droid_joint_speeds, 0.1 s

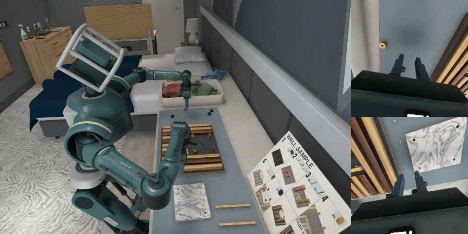R joints 80 42 -83 119 84 -94 -103, 378 -135 122, 0 0 -100, -1 -100 0, 27. L joints 69 72 -69 87 -96 90 13, 454 464 107, 0 -1 -100, -1 -100 1, 30. Torso joints 377. Base. Camera 355 -888 858, 1 85 -53, 100 -4 -5

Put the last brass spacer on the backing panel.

[0.00, 0.00, 0.00, -0.01, 0.00, 0.00, -0.01, 0.75, -0.08, 0.02, 0.02, -0.67, 0.01, -0.13, -0.69, 0.72, 0.000, 0.000, 0.000, 0.00]
